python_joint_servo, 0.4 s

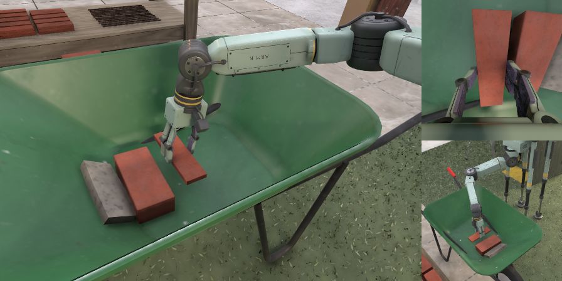R joints 26 79 -100 86 -97 74 -118, 753 206 424, 0 12 -99, 1 99 12, 57. Torso joints 392. Camera 267 472 936, 61 -46 -65, -53 -84 9
arm.servo_j([0.447, 1.385, -1.741, 1.507, -1.693, 1.283, -2.056])
arm.gripper.move(0.057)
torso.move(0.392)

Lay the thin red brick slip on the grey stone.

arm.servo_j([0.447, 1.376, -1.726, 1.512, -1.686, 1.265, -2.056])
arm.gripper.move(0.048)
